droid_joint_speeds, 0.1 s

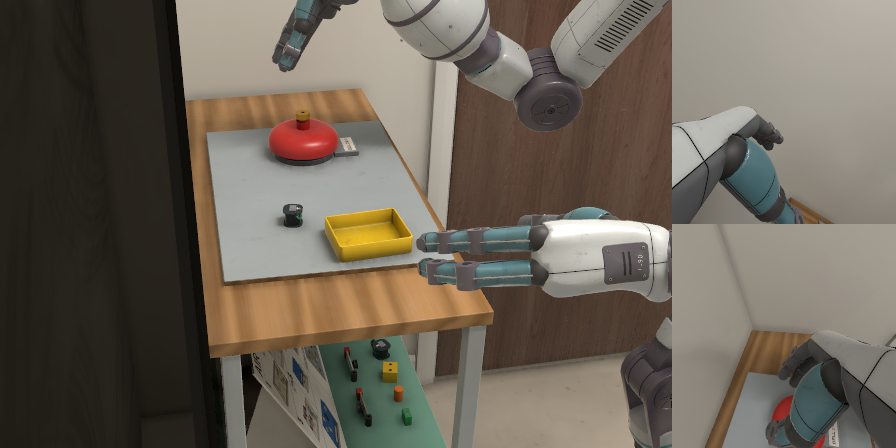R joints 28 21 8 115 -8 -113 102, 635 -480 181, 53 10 -84, -23 -94 -27, 62, tips 21 16 153, 34 99 155, 9 98 154. L joints 9 23 11 121 63 -47 40, 627 240 242, 38 -86 -33, -92 -35 -16, 119, tips 21 13 152, 30 -130 154, 6 -130 154. Torso joints 554. Base. Camera 992 884 684, -27 -82 -51, -95 31 0

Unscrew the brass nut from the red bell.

[0.17, -0.59, 0.33, -0.07, -0.73, 0.03, -0.77, 0.63, 0.009, 0.143, -0.018, -0.007, -0.078, -0.007, 0.000, -0.067, -0.017, 0.01, 0.01, 0.01, -0.03, 0.03, 0.01, -0.02, 0.00, 0.000, 0.000, 0.000, 0.000, 0.000, 0.000, 0.000, 0.000, 0.000, -0.001, 0.000, 0.000, 0.00]
